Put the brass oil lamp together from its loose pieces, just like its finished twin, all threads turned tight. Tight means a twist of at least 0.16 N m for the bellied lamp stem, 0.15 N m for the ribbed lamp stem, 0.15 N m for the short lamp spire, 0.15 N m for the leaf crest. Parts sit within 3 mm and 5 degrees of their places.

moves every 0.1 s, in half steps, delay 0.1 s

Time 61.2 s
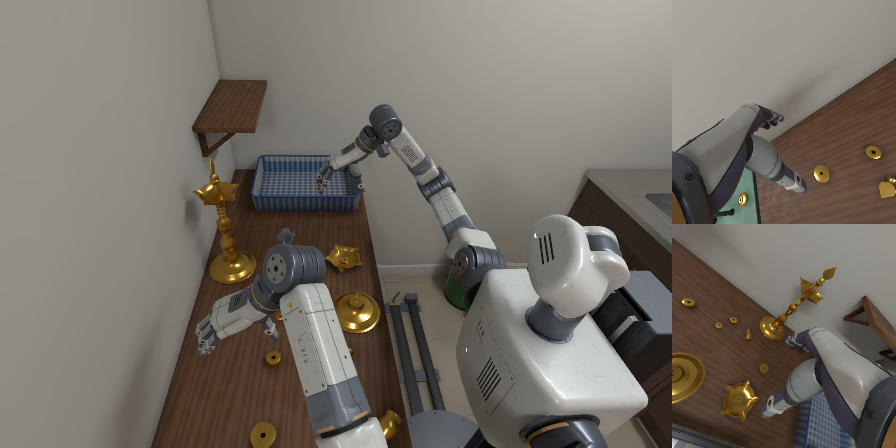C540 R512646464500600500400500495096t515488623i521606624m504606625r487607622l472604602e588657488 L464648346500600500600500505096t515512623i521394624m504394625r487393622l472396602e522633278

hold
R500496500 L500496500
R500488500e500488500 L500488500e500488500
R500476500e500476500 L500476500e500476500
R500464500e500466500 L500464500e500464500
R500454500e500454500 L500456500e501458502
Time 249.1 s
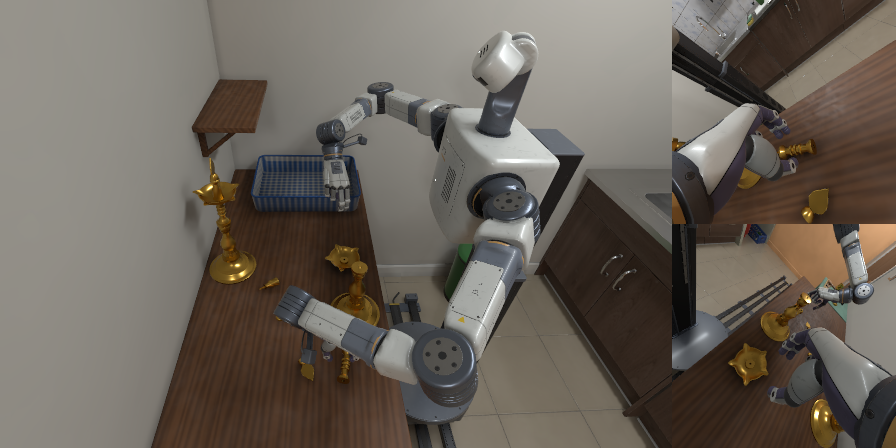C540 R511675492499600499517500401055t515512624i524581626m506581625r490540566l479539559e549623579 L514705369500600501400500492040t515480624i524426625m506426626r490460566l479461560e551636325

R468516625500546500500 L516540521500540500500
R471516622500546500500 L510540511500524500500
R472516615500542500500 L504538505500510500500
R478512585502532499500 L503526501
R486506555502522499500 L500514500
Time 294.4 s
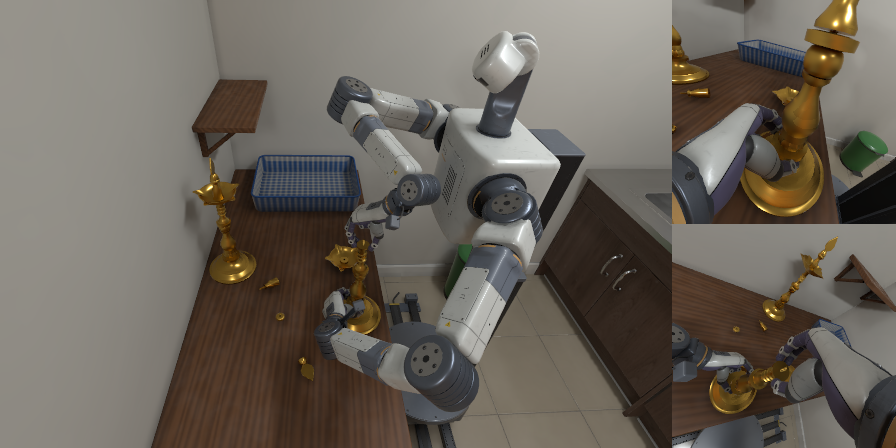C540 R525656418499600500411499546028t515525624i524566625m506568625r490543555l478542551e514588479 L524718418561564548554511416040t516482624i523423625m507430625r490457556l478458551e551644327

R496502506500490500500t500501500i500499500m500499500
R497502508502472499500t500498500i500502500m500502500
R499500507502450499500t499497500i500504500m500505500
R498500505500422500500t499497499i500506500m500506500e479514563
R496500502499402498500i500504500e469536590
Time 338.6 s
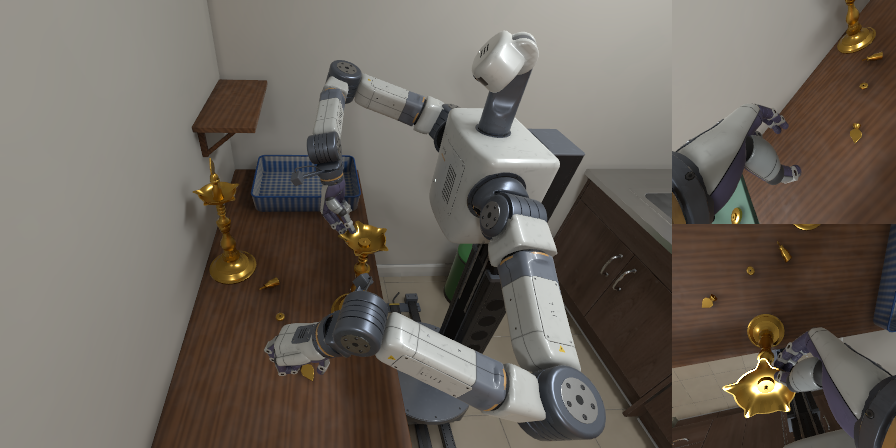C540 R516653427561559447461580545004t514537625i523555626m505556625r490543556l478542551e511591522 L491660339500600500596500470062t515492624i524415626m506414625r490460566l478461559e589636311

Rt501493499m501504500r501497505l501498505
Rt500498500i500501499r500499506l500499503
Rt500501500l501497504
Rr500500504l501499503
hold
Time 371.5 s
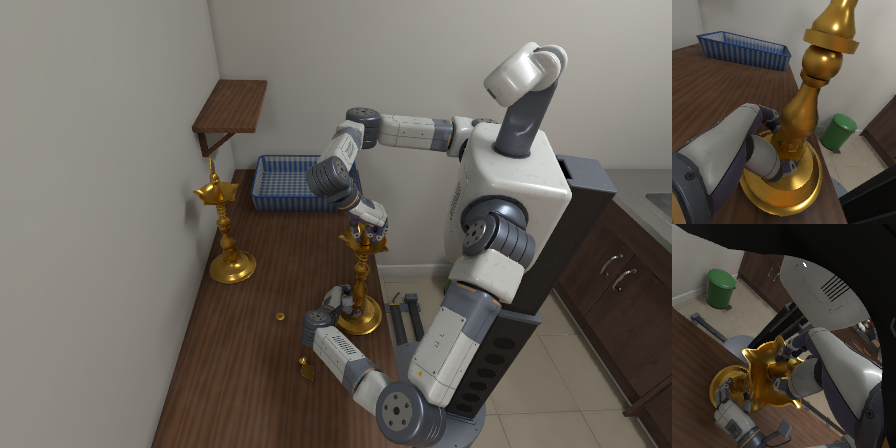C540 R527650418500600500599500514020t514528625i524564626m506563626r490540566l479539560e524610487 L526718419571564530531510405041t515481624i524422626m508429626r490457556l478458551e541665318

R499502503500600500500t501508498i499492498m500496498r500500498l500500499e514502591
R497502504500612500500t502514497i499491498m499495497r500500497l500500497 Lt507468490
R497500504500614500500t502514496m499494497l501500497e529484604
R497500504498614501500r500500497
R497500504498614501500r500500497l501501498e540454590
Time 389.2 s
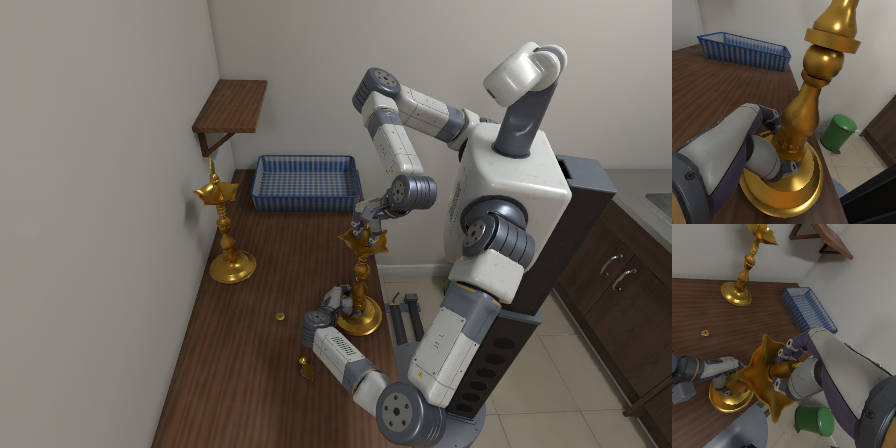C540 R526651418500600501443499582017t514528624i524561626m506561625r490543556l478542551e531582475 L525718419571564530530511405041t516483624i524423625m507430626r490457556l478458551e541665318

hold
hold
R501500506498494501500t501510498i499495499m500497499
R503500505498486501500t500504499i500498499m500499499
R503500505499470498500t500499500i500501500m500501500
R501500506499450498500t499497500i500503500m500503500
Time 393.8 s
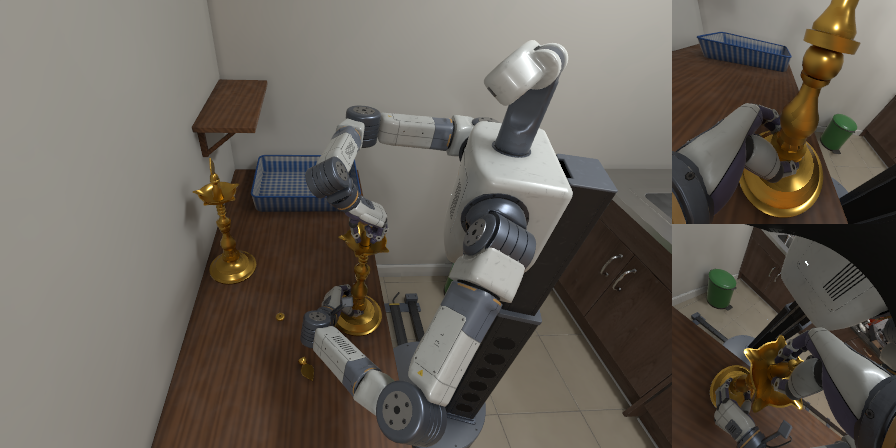C540 R527651418500600500599500511020t515527625i525561627m507563626r490540566l479539559e525609489 L526718419571564530530511405041t515483624i524423625m506430626r490457556l478458551e541664319

R496502502500596500500t502514496i498493497m499495497l501500497e512500583
R496500502500584500500r500500497
R498500501500558500500t501511497r500500497l501501497
R497500499500544500500m500494497
R497500499498538501500r500500497l500500498
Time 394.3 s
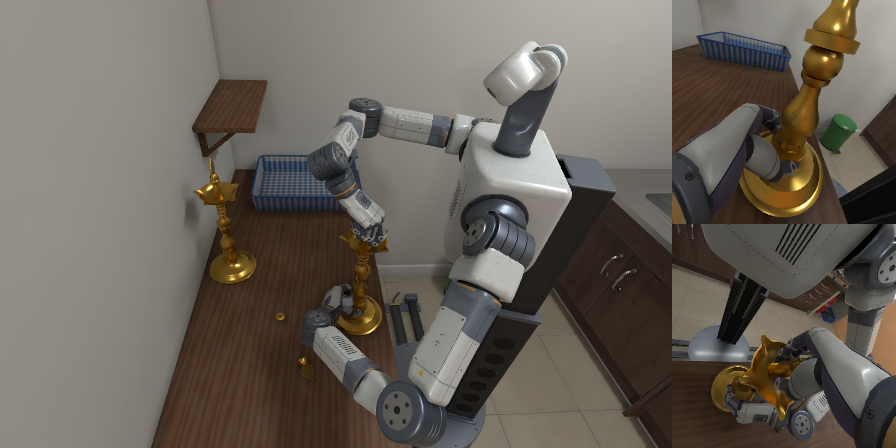C540 R527651419500600501586500449018t515530624i524562626m506563625r490540562l479540556e527609505 L526718419571564530531511405041t515483624i524423625m507430626r490457556l478458551e541665319

R498500501498536501500r500500497l500500498e511488532
R496500502498540501500
R496500500500566500500r500501497l500501498
R496500502500594500500e532458564
R496500502500600500500
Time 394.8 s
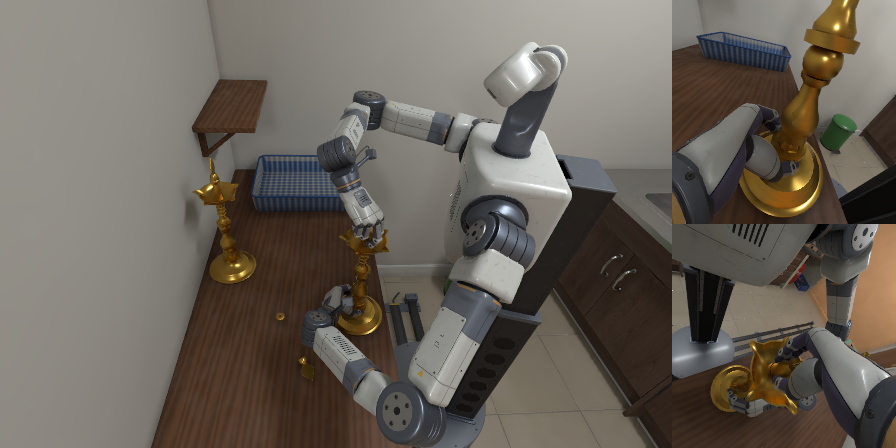C540 R527651418500600501554500416018t515530624i524562626m506563625r491541558l479541553e532604517 L526718419571564530531511405041t515483624i524423625m507430626r490457556l478458551e541665318

R496500502498596501500i498491497m500495498r499501499l500501498
R495500503498586501500e535408523 Lt508466491
R495500503498576501500
R495500503501572502500r500502499
R497500504503570501500e516440482
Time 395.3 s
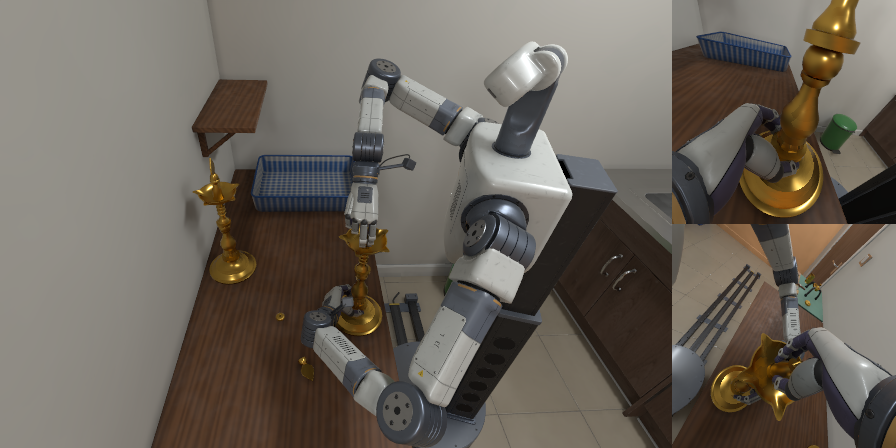C540 R527651418500600500478500402018t515530624i524562626m506563625r490542556l478542551e541582522 L526718419571564530530511405041t515483624i524423625m507430626r490457556l478458551e541665319

R495500504503574501500e495492485
R495502504500578500500e476534482
R494500507501586502500e470528463
R496500506501598502500e471494430
R497502504501608502500
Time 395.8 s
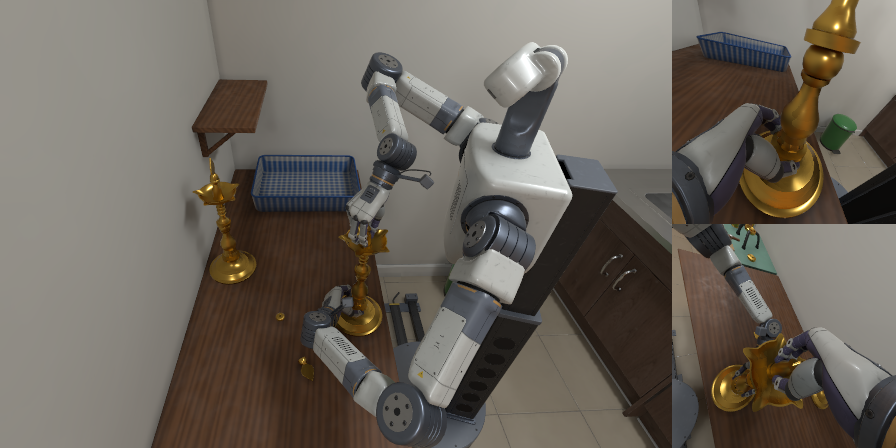C540 R527651419500600500420500440018t515530624i524562626m506563625r490543556l478542551e536583513 L526718419571564530530511405041t516483624i524423625m507430626r490457556l478458551e541665318

R498502501500614500500e479464384
R499502503502614499500e479484384
R498500505502616499500
R499500507502614499500
R499500507503612501500
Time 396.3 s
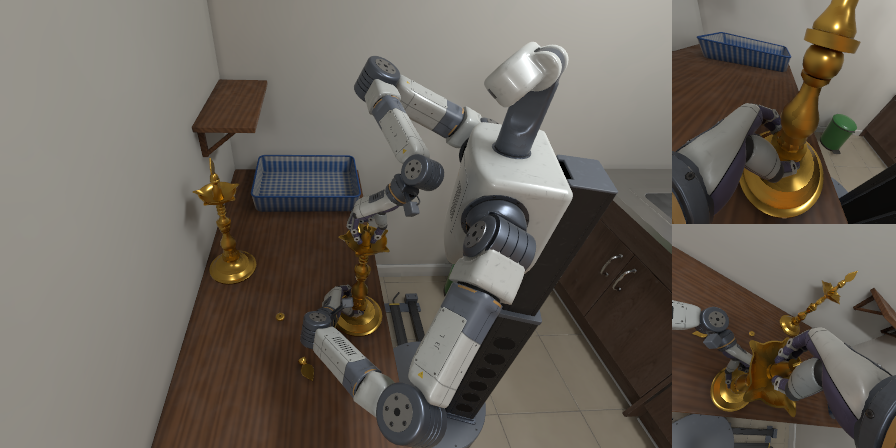C540 R527651418501600499407501537018t515529624i524561625m506562624r490543556l478542551e531580485 L526718418571564530530511405041t516483624i524423625m507430626r490457556l478458551e541665319

R500500504503598501500
R502500504501560502500
R501500506500522500500
Rt500512497m500497499
hold
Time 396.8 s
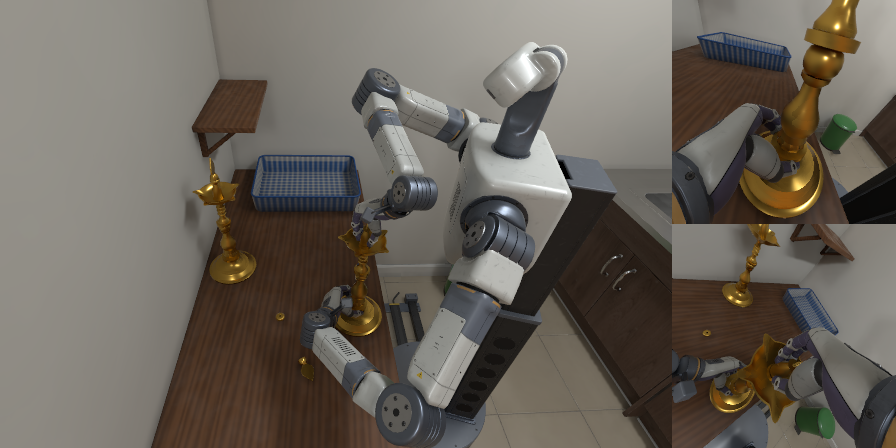C540 R526651418500600500442500582018t515529624i524561625m506562624r490543556l478542551e530582476 L525718418571564530530511405041t516483624i524423625m507430626r490457556l478458551e541665318

R502500504500500500500
R501500502
hold
hold
hold
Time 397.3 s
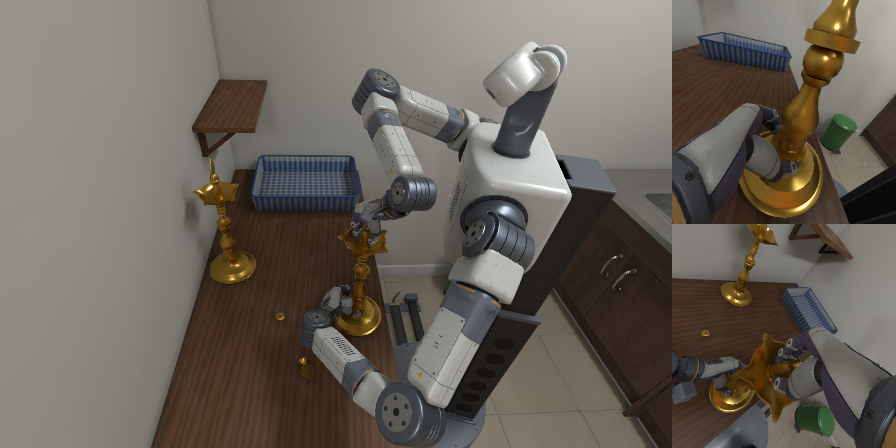C540 R526651418500600501443499582018t515529624i524561625m506562625r490543556l478542551e530582475 L525718418571564530531511405041t516483624i524423625m507430626r490457556l478458551e541665318

R503500505500494500500t500510497i498493498
R503500507499486498500t500504499i499497499m500499500
R503500507499470498500t500499500i500501500m500501500
R503500507497450499500t500497500i500503500m500503500
R501500506498426501500t499496500i500504500m500505500
R500500504498406501500t499494500i500509499m500507500r500498504l500499503
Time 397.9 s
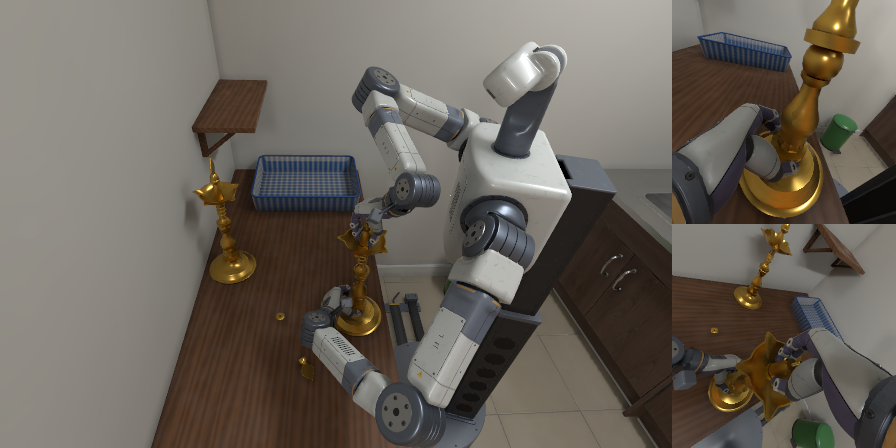C540 R526651418500600500428500570022t516527624i525564626m506563625r490543556l478542551e530581479 L525718418571564530531511405041t516483624i524423625m507430626r490457556l478458551e541665318

R499500503500394500500r500499503
R499500503499394498500t499498500i499504500r500498507l501498506e510506601
R499500503499396498500r500500504l500499503
R501500502498396501500t500501500r500500504
R500500500498394501500r500500502l500500502e522534609
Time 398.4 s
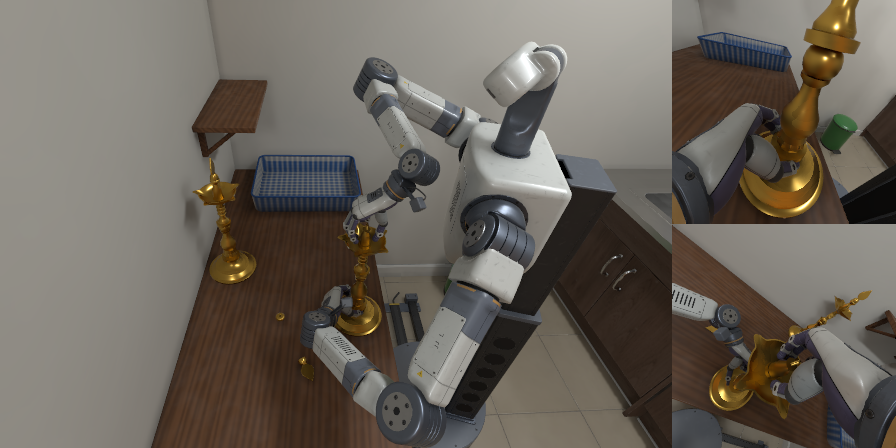C540 R526651419501600501401501488034t515522624i524571625m506570625r490541562l479540556e532582501 L525718419571564530531511405041t516483624i524423625m507430626r490457556l478458551e541665318

R498500501497398499500m500501501r500500502
R498500501497404499500e527522576
R498498501497410499500r500499502l500500502
R497498499497416499500
R497500499497420499500
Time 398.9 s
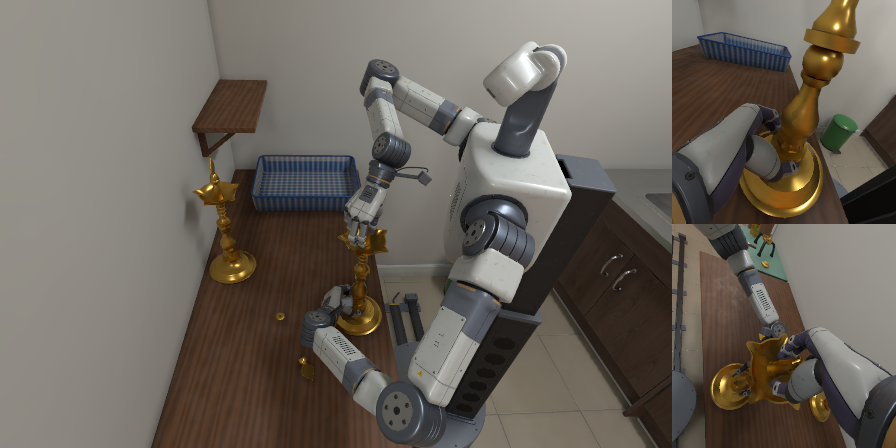C540 R526651419500600501453501412033t515523624i523571625m506571626r490541565l478540558e538591523 L525718419571564530531511405041t516483624i524423625m507430626r490457556l478458551e541665319

R497500499498418501500l501499501e492540506
R498498501498416501500
R500500500500412500500
R500502500500406500500
R499500498500398500500e465550435
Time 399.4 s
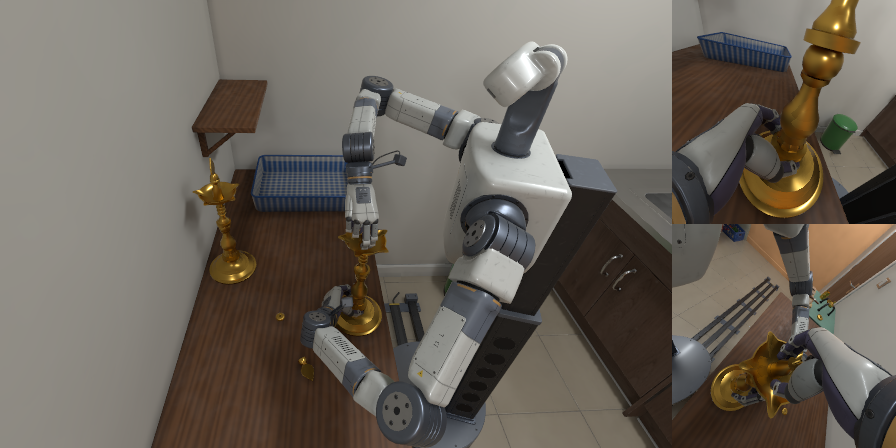C540 R526651419500600501527501404033t515523624i523571625m506571626r490540566l479539560e533606519 L525718419571564530531511405041t516483624i524423625m507430626r490457556l478458551e541665319

R499500498500396500500
R502500499500396500500e469522415
R502500499500396500500 Lt506466491i499516496
R500500500500394500500e479488408
R500502500500394500500e488448408 Le496498502
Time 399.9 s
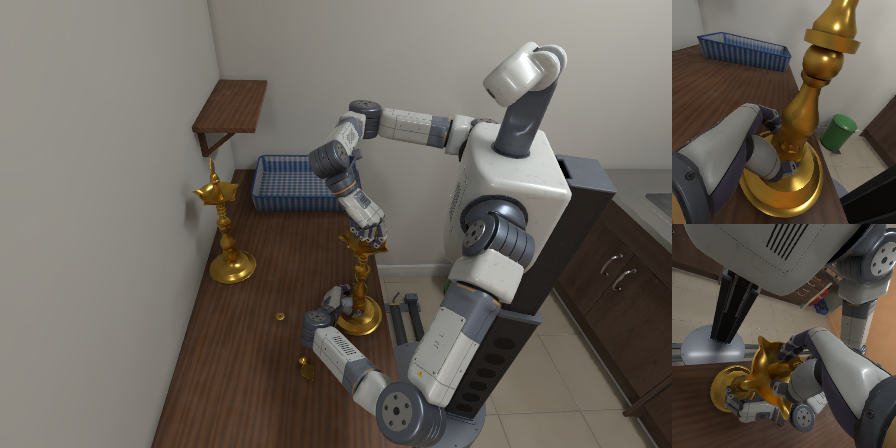C540 R526651418500600500590500455033t515523624i523571625m506571626r490540566l479539560e527612502 L525718419571564530531511405041t516483624i524423625m507430626r490457556l478458551e541665319

R501500502501396502500e493440410
R503500501501422502500
R500498500500462500500
R499502503500490500500
R497502504
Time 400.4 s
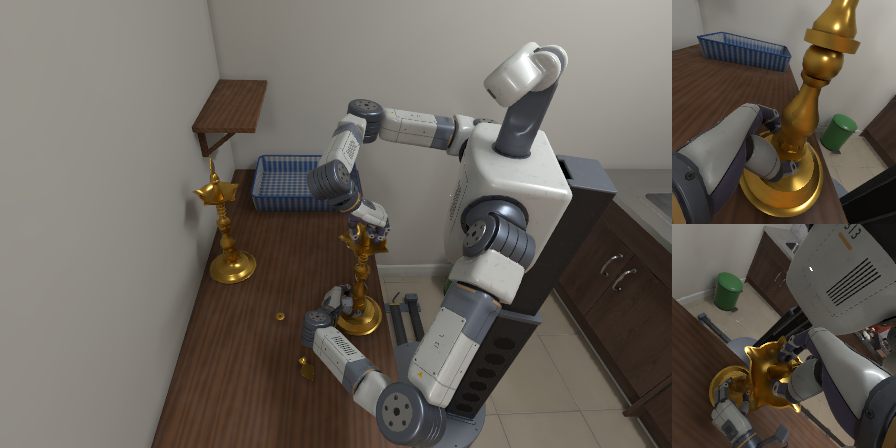C540 R527651418501600500596499527033t515523624i523571625m506571626r490540566l479539560e525604485 L525718419571564530531511405041t515483624i525423625m507430626r490457556l478458551e541665319

Ri500499500m500498500
R499500498501502502500t500504500i500495500m500494500
R501500497501504502500
R501500497500508500500t500504500i500495500m500494500
R500500500500512500500t500504500i500495500m500494500
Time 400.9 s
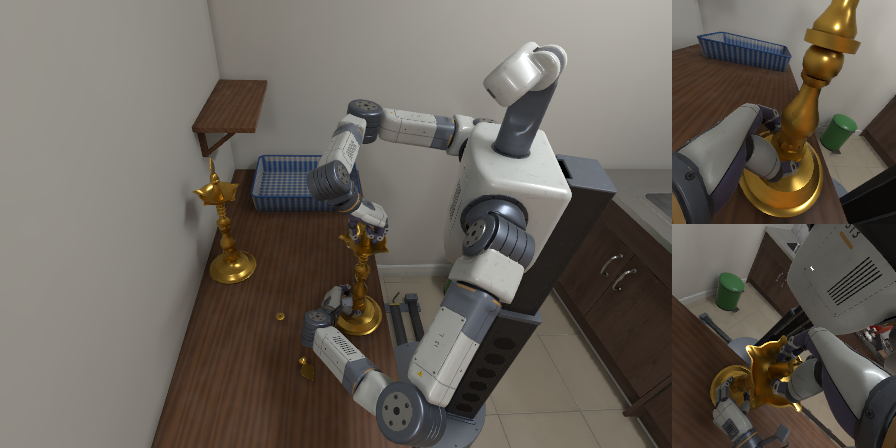C540 R526651418500600500597500526027t515525624i523567625m506566626r490540566l479539560e525604485 L525718419571564530531511405041t515483624i525423625m507430626r490457556l478458551e541665319

R498500501500524500500i500495500m500494500
R498500501500540500500t500504501i500499500m500494500e503500534
R498500501500566500500t500505499i500496499m500496498
R498502501500592500500t502516495i499491497m500491495r500500498l500500498e511494581
R497502504498610501500t503526489i498486495m499486492r500500497
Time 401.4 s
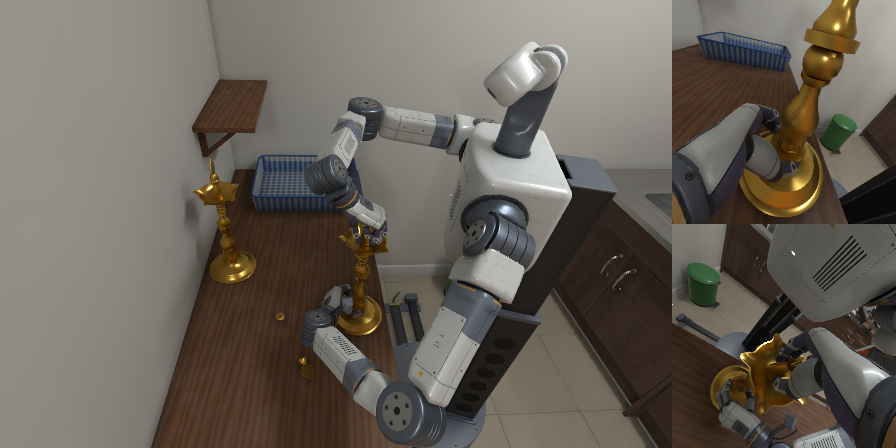C540 R527651418500600501600500496020t515528625i524564626m506562627r490540566l479539560e525604491 L526718419571564530531511405041t515483624i525423625m507430626r490457556l478458551e541665319

R497500504498614501500t503528489i497485495m499486493l501500497e528476602
R497500504498616501500t504528489i497484495m499484493r500500497l501501497
R499500503500614500500r500500497e542444584
R499500503498608501500r500500497l500500498 Lt508466491
R499500503498602501500r500500497l500500498e548404541
